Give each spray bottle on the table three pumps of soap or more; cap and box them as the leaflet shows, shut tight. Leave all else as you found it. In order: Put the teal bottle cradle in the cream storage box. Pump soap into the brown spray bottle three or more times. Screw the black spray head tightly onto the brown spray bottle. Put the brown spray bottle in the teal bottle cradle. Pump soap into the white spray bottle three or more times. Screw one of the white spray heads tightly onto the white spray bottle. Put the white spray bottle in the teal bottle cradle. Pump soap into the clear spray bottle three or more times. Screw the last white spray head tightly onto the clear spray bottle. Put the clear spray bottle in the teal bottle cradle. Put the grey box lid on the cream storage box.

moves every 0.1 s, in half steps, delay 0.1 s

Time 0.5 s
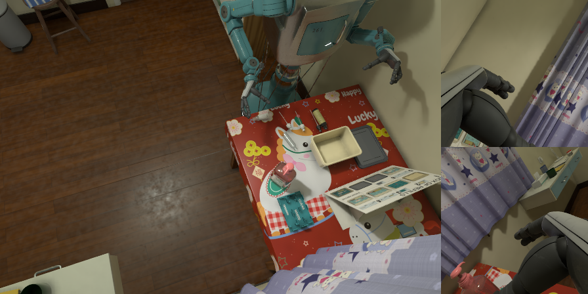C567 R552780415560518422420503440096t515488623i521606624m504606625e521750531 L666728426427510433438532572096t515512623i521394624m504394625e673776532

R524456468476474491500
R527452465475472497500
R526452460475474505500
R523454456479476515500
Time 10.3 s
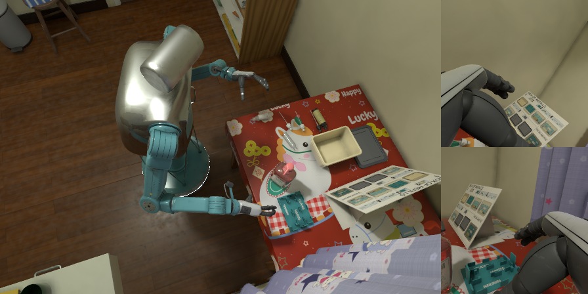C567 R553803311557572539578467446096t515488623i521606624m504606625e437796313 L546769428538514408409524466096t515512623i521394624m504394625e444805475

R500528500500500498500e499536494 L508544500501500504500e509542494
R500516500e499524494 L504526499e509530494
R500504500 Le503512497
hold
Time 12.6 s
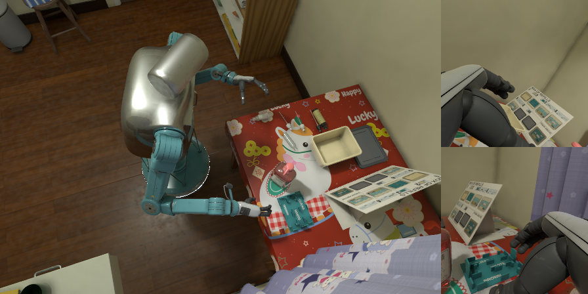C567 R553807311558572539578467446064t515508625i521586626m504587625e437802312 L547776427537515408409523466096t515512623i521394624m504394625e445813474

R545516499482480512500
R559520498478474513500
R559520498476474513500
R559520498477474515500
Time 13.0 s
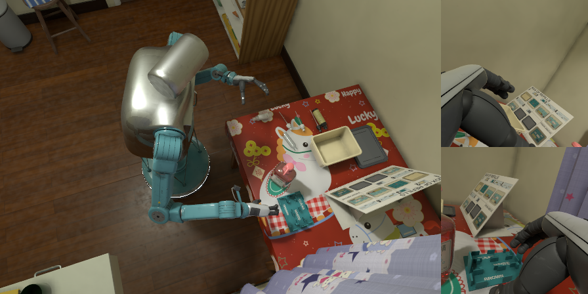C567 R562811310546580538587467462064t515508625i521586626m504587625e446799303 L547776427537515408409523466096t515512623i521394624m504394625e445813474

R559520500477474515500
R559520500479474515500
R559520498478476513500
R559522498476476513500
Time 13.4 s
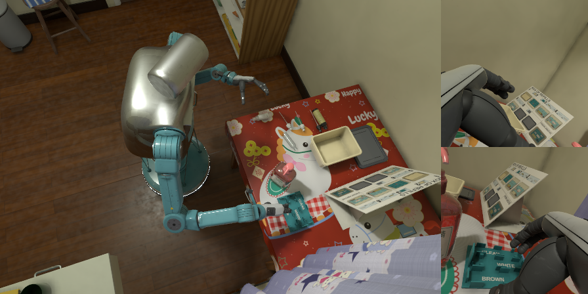C567 R574816310530590531595473485064t515508625i521586626m504587625e462791293 L547776427537515408409523466096t515512623i521394624m504394625e445813473

R557522500477474515500
R557520500479474515500
R559520500478474513500
R560522501476474513500
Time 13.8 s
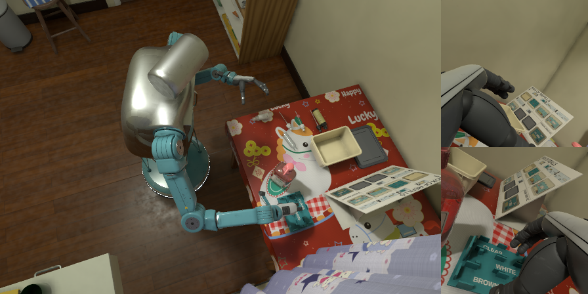C567 R585821309515597519598483507064t515508625i521586626m504587625e480786293 L547776427537515408409523466096t515512623i521394624m504394625e445813473

R560522501477476515500
R558522502477476515500
R555522500478476513500
R537514500485484507500
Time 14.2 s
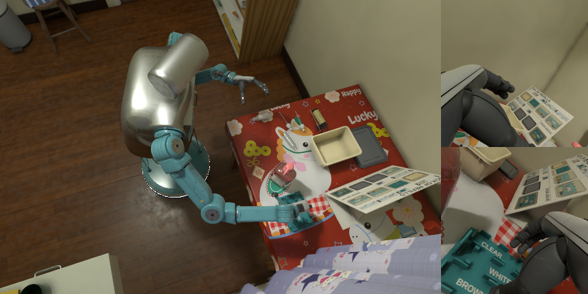C567 R597826309502600505596497527064t515508625i521586626m504587625e500781301 L547776427537515408409523466096t515512623i521394624m504394625e445813473

hold
hold
hold
R500500500500500500500
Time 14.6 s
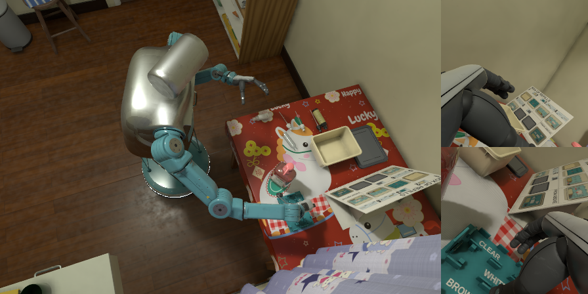C567 R600827309500600500595500531064t515508625i521586626m504587625e507777305 L547776427537515408409523466096t515512623i521394624m504394625e445813474

hold
hold
R504528501
R509556502
R507562503500498500500
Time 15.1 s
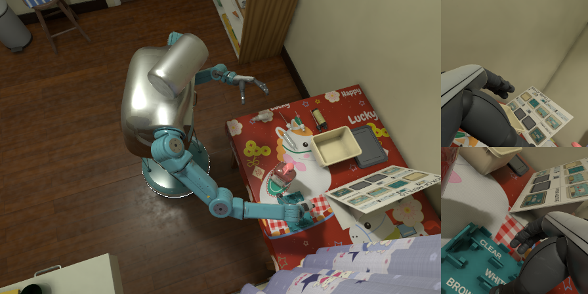C567 R601831309500600500595500532064t515508625i521586626m504587625e508778306 L547776427537515408409523466096t515512623i521394624m504394625e445813474

R504548501
R502540502
R502536502
R500522500
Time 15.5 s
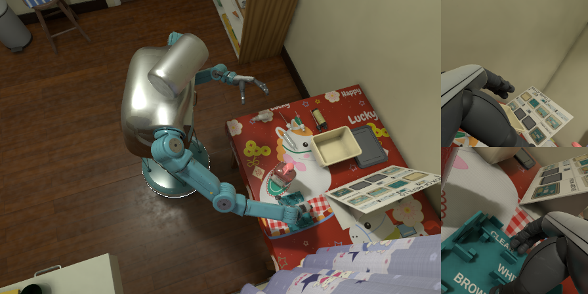C567 R602841309500600501595500532064t515508625i521586626m504587625e511779311 L547776427537515408409523466096t515512623i521394624m504394625e445813474

R500508500
hold
hold
hold
Rt500503500i500496500m500495500 L520526508492500502500e508498535
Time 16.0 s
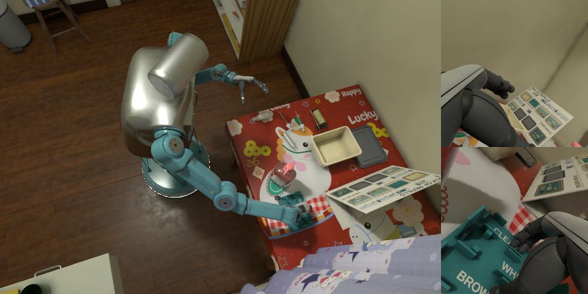C567 R602843309500600500595500532064t515508625i521586626m504586625e512779313 L547776427537515408409523466096t515512623i521394624m504394625e445813474

L540548514484498501500e517494568
Rt500503500m500495500 L538546514484498501500e520494563
Rt500503500i500496500m500495500 L522528508e514496536
Rt500503500i500496500m500495500 L498492500506500501500e506500507
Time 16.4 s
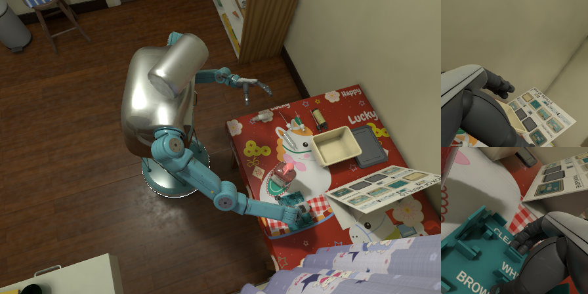C567 R602843309500600500595500532057t515510625i521582626m504582625e512779313 L553783430538507408409519464096t515512623i521394624m504394625e448812484

Rt500503500i500496500m500495500 L484466499518502498500e504502491
Rt500504500i500495500m500495500 L484468499e502502489
Ri500495500m500495500 L494488499506500499500
Rt500504500i500494500m500499500
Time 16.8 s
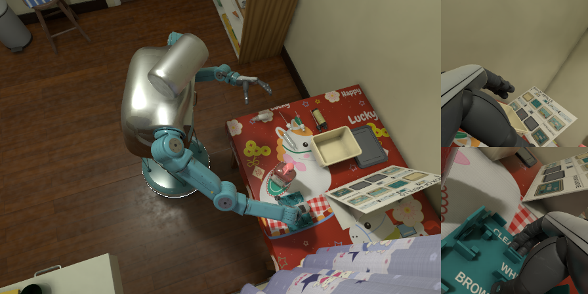C567 R602843309500600500595500532049t515513625i521578626m504577625e512779313 L552779430537514408409522466096t515512623i521394624m504394625e449812484

Rt500499500i500497500
Rt500505499i500497499m500498499
R500498500t500510499i500494499m500496499
R500484500t501515498i500492498m500495499
R500466500
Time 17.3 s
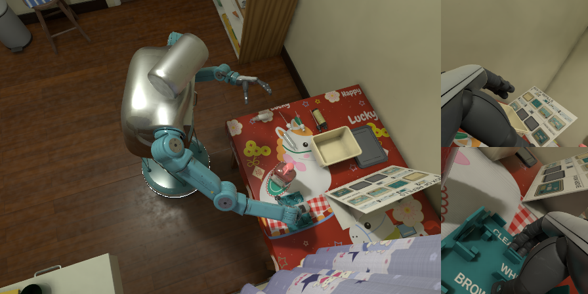C567 R602842309500600500595500532046t515514625i521575626m504575625e512779313 L551779430537514408409523466096t515512623i521394624m504394625e449812484

R500448500t501515498i500490498m500494499
R497436497498502500500t501514498
R483424487499506504500
R466418477497510507500
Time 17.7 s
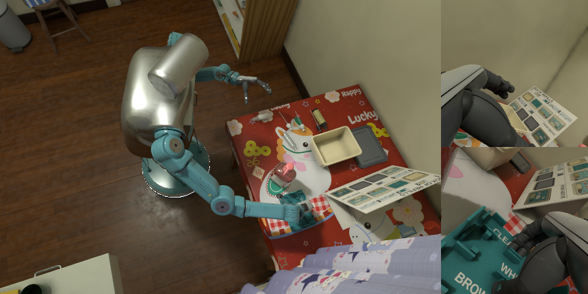C567 R601831309500600500595500531045t515514624i521575625m504575625e509778309 L551779430537514408409523466096t515512623i521394624m504394625e449812484

R460410476497510507500
R459404482499508506500
R461400490
R460398496500502502500
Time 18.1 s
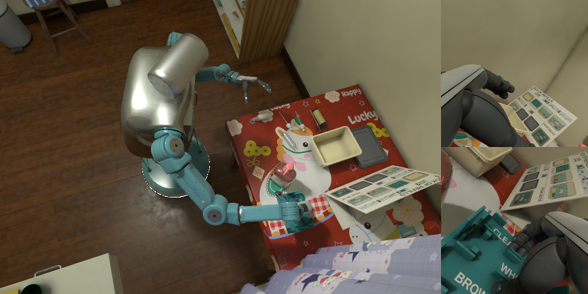C567 R593812304495600498597505525045t515514624i521575625m504575625e503775299 L551779430537514408409523466096t515512623i521394624m504394625e449812484

R460398505
R459398509
R454400514502498500500
R450404517502496500500
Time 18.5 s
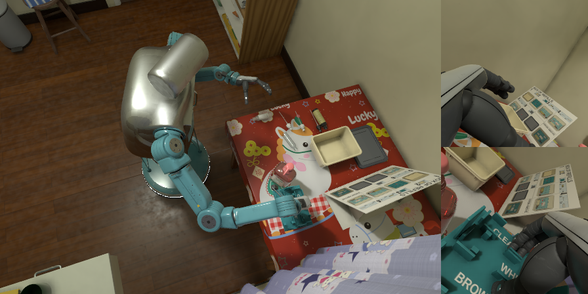C567 R584791305495600498597505524045t515514624i521575625m504575625e498770292 L551779430537514408409523466096t515512623i521394624m504394625e449812484

R444408524502494498500
R439414531503492497500
R430426537503490495500
R431438539503490495500
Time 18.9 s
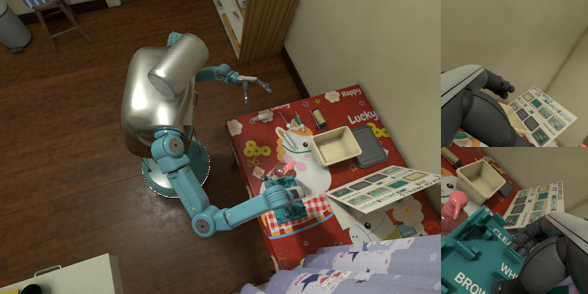C567 R572772311498600499596502529045t515514624i521575625m504575625e495764287 L551779430537514408409523466096t515512623i521394624m504394625e449812484

R453462527
hold
hold
hold
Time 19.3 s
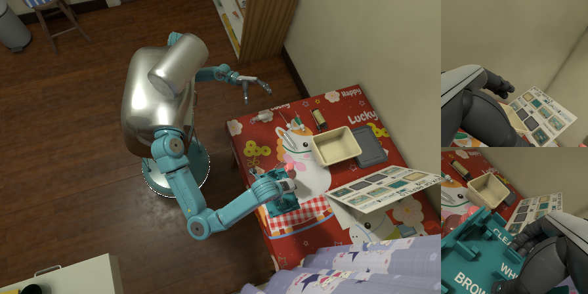C567 R564766315500600499595500532045t515514624i521575625m504575625e491762284 L551779430537514408409523466096t515512623i521394624m504394625e449812484

hold
hold
B500501500
B501505501
B503512503
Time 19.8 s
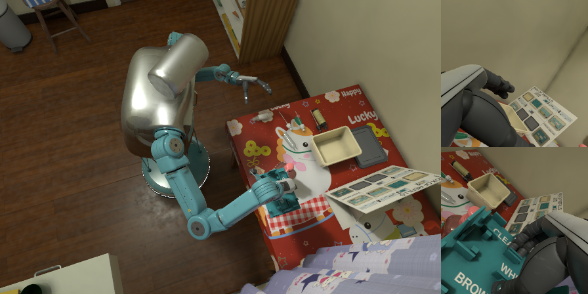C567 R564766316500600500595500532045t515514624i521575625m504575625e491762284 L551779430537514408409523466096t515512623i521394624m504394625e449812484

B505521506
B507530508
B508538510
B510545511
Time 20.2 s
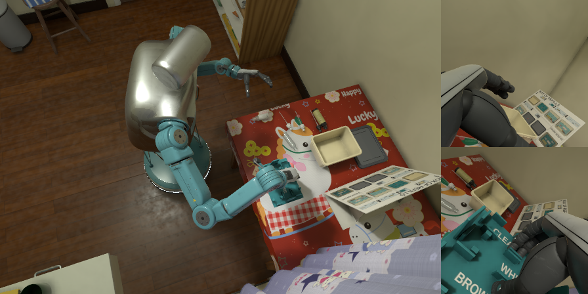C567 R569766328500600500594500534045t515514624i521575625m504575625e495762293 L554779442539514409409523464096t515512623i521394624m504394625e450812492

B512551513
B513556515
L500500502 B513560516
B514564517
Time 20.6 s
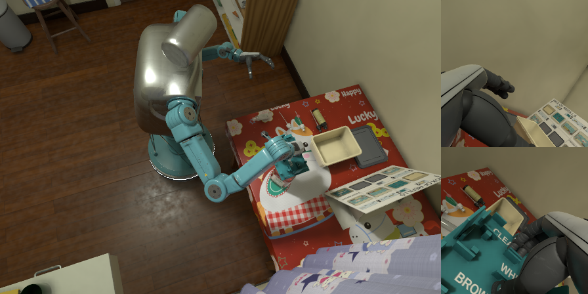C567 R578766357500600500593500538045t515514624i521575625m504575625e505762318 L558779470543514411411523461096t515512623i521394624m504394625e453812515

B514566518
B514567518
B515567517
B515566517
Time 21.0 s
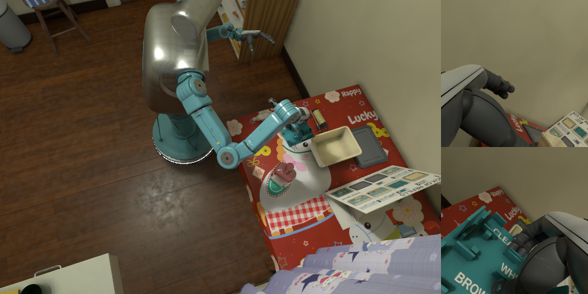C567 R588766394500600500590500543045t515514624i521575625m504575625e517762350 L562779506548514413413523456096t515512623i521394624m504394625e454812544

B514563517
B513559516
B512555514
B511549513
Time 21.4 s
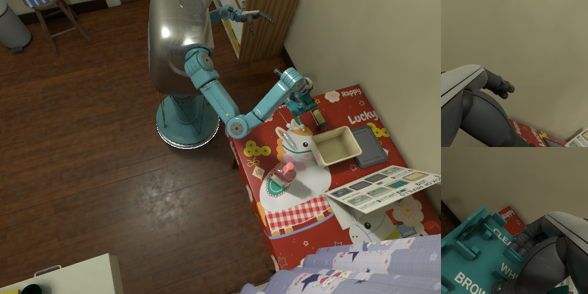C567 R595766429500600500588500547045t515514624i521575625m504575625e527762382 L563779540552514416416523452096t515512623i521394624m504394625e454812573

B509542512
B508535510
B506528507
B504519505
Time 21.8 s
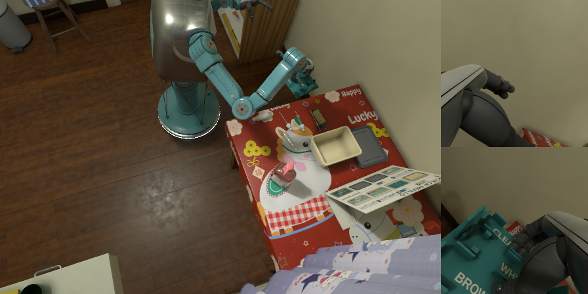C567 R599766452500600500587500550045t515514624i521575625m504575625e533762405 L564779562555514418417523449096t515512623i521394624m504394625e453812593

B503510503
B503502501
B508497500
B517492500
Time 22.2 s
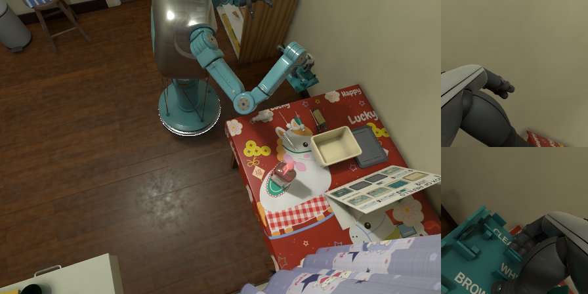C567 R600766457500600500586500551045t515514624i521575625m504575625e535762411 L564779566555514418418523448096t515512623i521394624m504394625e453812598

B527488501
B535485501
B543482501
B550479502
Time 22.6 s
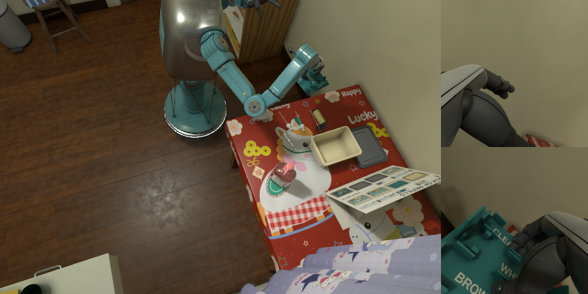C567 R614766454500600500586500551045t515514624i521575625m504575625e546762408 L577779563556514418418523448096t515512623i521394624m504394625e464812595

B555477502
B558475502
B560474502
B561474502
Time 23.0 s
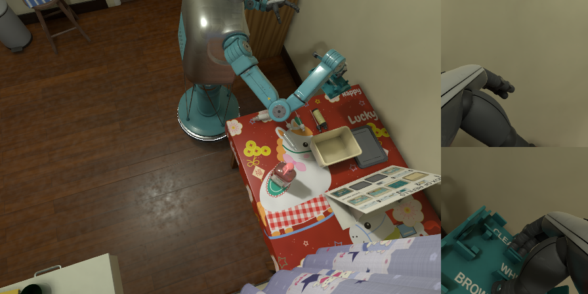C567 R640766449500600500586500551045t515514624i521575625m504575625e572762403 L603779557556514418418523447096t515512623i521394624m504394625e488812589

B561474502
B559475502
B555476502
B549478502
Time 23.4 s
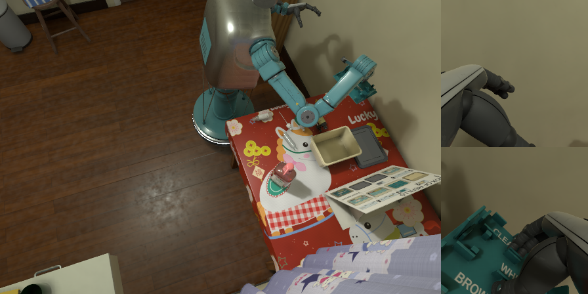C567 R669766443500600500585500552045t515514624i521575625m504575625e601762397 L631779552557514419418523447096t515512623i521394624m504394625e516812583

B543481501
B536485501
B528488501
B519492501
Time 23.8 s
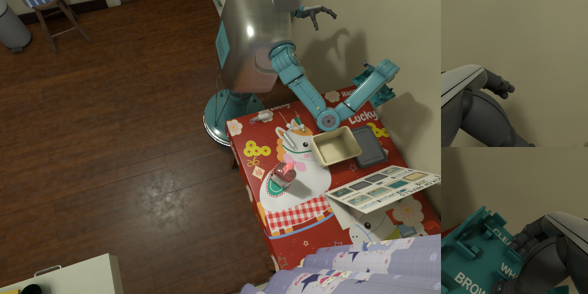C567 R688766439500600500585500552045t515514624i521575625m504575625e622762393 L650779548557514419418523447096t515512623i521394624m504394625e537812578

B509496500
hold
hold
hold
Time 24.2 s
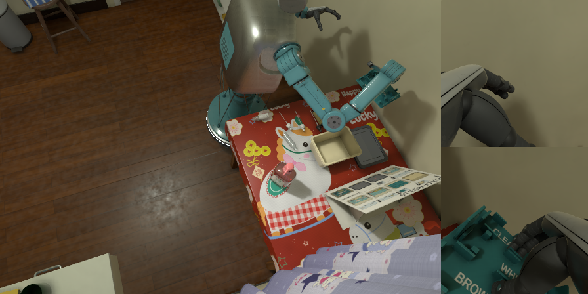C567 R692766438500600500585500552045t515514624i521575625m504575625e628762391 L654779547557514419419523447096t515512623i521394624m504394625e542812577

hold
hold
hold
R515518484498486502500
R530538469497470505500
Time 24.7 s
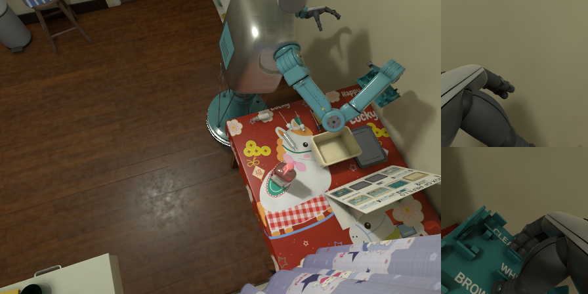C567 R692766438500600500585500552045t515514624i521575625m504575625e628762391 L654779547557514419419523447096t515512623i521394624m504394625e542812577

R529550463497464505500
R517552466497464505500
R503556467497462505500
R495558468498462502500
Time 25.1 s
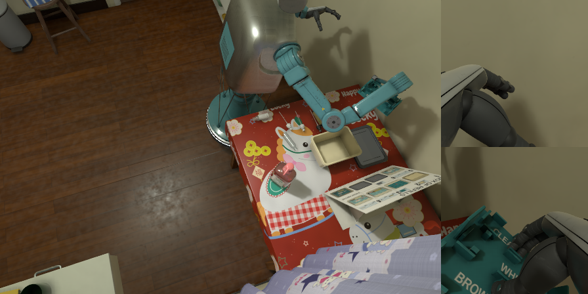C567 R697775432497600497570504571045t515514624i521575625m504575625e628764392 L654779547557514419419523447096t515512623i521394624m504394625e542812577

R487558468498464502500
R480556465498464502500
R472556465500464502500
R465554462502464502500t502514498i499491499m500494498
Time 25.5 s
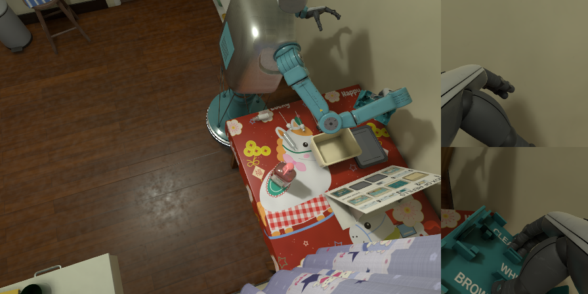C567 R694788425495600495549506587045t515514624i521575625m504575625e624766391 L654779547557514419419523447096t515512623i521394624m504394625e542812577

R457550460502462502500
R452546457502462502500
R447544454502462502500
R444540449502464500500
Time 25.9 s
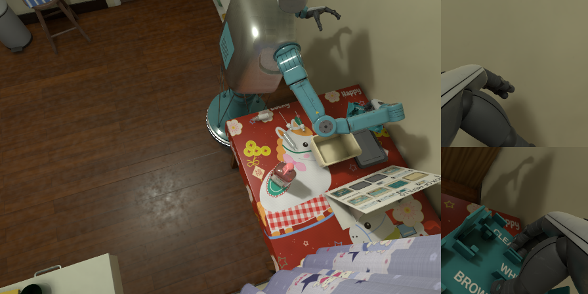C567 R686799416496600496523505597045t517514624i521575626m504574625e618768387 L654779547557514419419523447096t515512623i521394624m504394625e542812577

R439536446502464500500
R436530442502462500500t499514498
R431524437502462500500
R428520432504464499500
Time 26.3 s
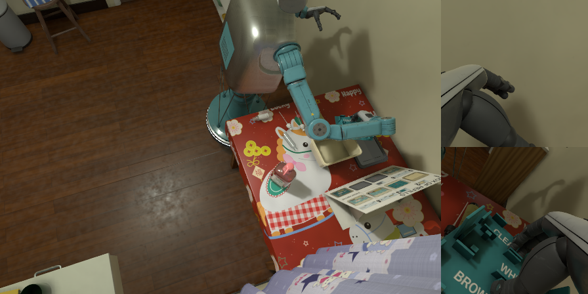C567 R673807405498600497496503600045t517514624i521575626m504574625e610767382 L654779547557514419419523447096t515512623i521394624m504394625e542812577

R423516429504464499500e454452467
R428510432502466500500e459448470
R456504456500478500500e476468485
R484502485500490500500
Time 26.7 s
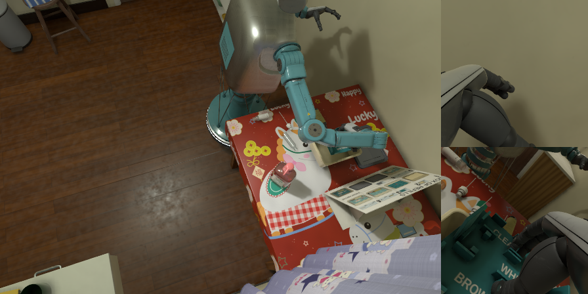C567 R658810391499600499471500596045t516514624i521574626m504574625e600758375 L654779547557514419419523447096t515512623i521394624m504394625e542812577

hold
hold
hold
hold
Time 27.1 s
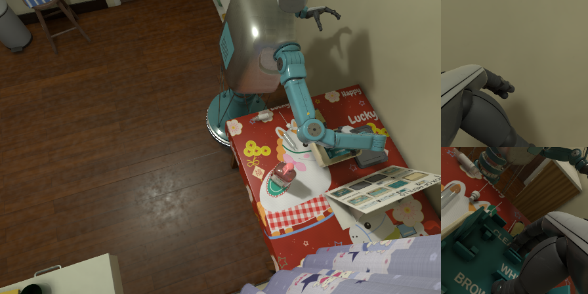C567 R656810389500600500467500594045t515514624i521574626m504574625e599757375 L654779547557514419419523447096t515512623i521394624m504394625e542812577

R503532503498500502500
R505568505497498505500
R505584503
R502580502
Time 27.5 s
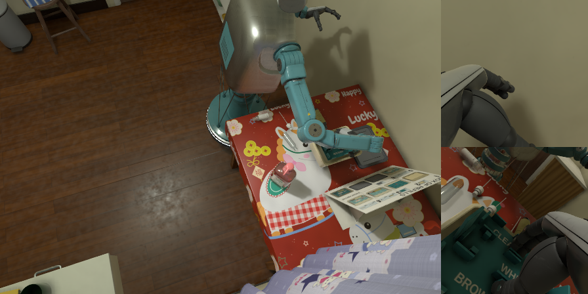C567 R657820389497600498466501594045t515514624i521574626m504574625e601761377 L654779547557514419419523447096t515512623i521394624m504394625e542812577

R500574500
R500566500
R500554500
R500542500
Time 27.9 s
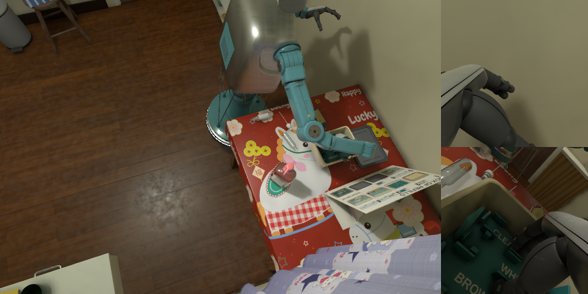C567 R657835389497600499466500594045t515514624i521574626m504574625e603770381 L654779547557514419419523447096t515512623i521394624m504394625e542812577

R500536500
R500528500
R500516502
R500504500
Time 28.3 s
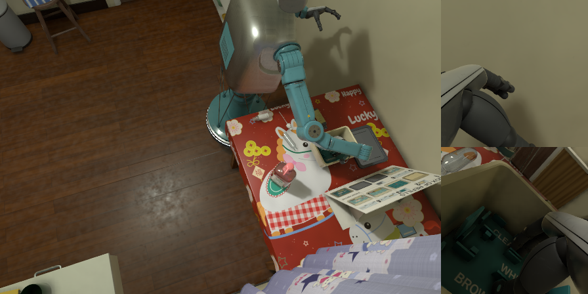C567 R657842389497600498466501594045t515514624i521574626m504574625e605774383 L654779547557514419419523447096t515512623i521394624m504394625e542812577

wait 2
R500502500t500507499i500496499m500497499
Rt500499500i500499500m500499500
Ri500501500m500501500
Rt500499500i500502500m500502500
Rt500499500i500503500m500503500
Rt500498500i500504500m500503500
Rt500495500i500510500m500509500
Rt500497500i500511500m500510500
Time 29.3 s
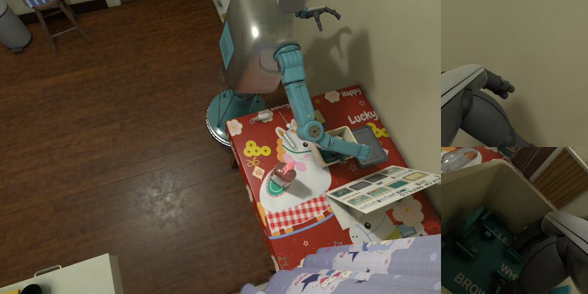C567 R657842389497600498466501594050t515511624i521577625m504576625e605774384 L654779547557514419419523447096t515512623i521394624m504394625e542812577

Rt500499500i500510500m500510501
Rt500501500m500507501
Rt500502500i500499500
Ri500496500
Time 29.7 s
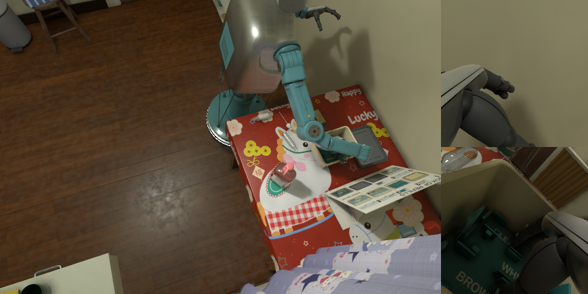C567 R657842389498600498466501594063t515508624i521588625m504585625e605774384 L654779547557514419419523447096t515512623i521394624m504394625e542812577

hold
Rm501501500
Rm501500501
hold
R500492500m500499501
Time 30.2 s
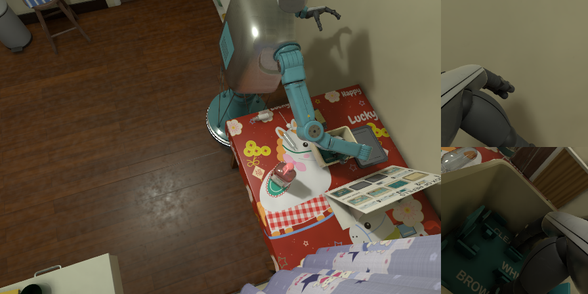C567 R657842389498600499466501594060t515510624i521584625m504587625e605774384 L654779547557514419419523447096t515512623i521394624m504394625e542812577

R500472498m500499500
R500448498m500498500
R500428500m500498499
R500414500
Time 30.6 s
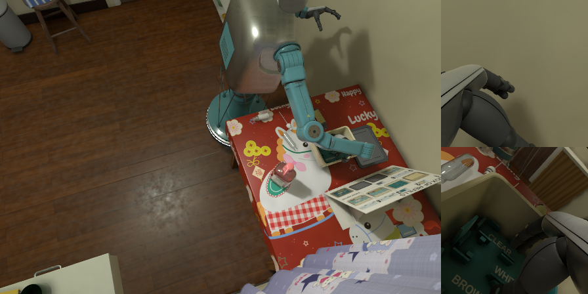C567 R657834389498600498466501594060t515510624i521584625m505585626e604771382 L654779547557514419419523447096t515512623i521394624m504394625e542812577

R500400500
R501402506500494500500e497442478
R501414514498484502500e507442484
R501440522497474503500e515462495
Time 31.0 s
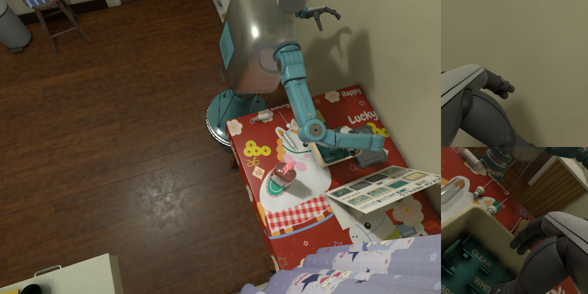C567 R657814390498600497463502593059t515510624i521584625m505584625e602761377 L654779547557514419419523447096t515512623i521394624m504394625e542812577

R500470529497468503500e522494506
R499492533495464503500e525508511
R499500535495462503500e527508513
R500500537495462503500e527506513
